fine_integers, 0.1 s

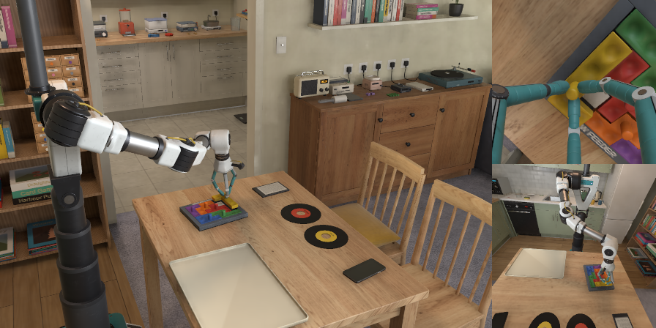R 656 167 811, 14 19 -97, -94 -28 -19, 11, tips 0 -13 198, 10 6 199, -10 6 199. Base. Camera -83 -1588 1802, 39 82 -41, 90 -43 0
65634,16704,81105,-23386,17236,-37,1089,0,-1275,19794,963,582,19855,-994,584,19878,0,0,0

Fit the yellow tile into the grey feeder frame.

65667,16682,80589,-23380,17239,-46,0,0,-273,19441,-623,-289,19212,624,-297,19223,-1,-11,1
